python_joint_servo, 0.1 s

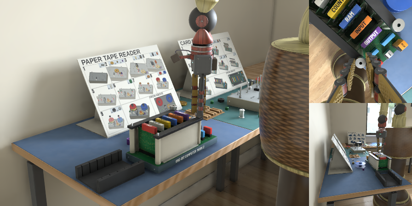R joints -27 7 59 106 -1 8 167, 350 160 146, 1 0 -100, 65 -76 0, 23. Torso joints 363. Base. Camera -224 1118 538, 59 -74 -32, -79 -62 -1
arm.servo_j([-0.463, 0.125, 1.022, 1.845, -0.012, 0.140, 2.914])
arm.gripper.move(0.023)
torso.move(0.363)
base.move(0.000, 0.000, 0.000)

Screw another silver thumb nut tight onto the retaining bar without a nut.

arm.servo_j([-0.463, 0.124, 1.022, 1.846, -0.014, 0.142, 2.915])
arm.gripper.move(0.038)
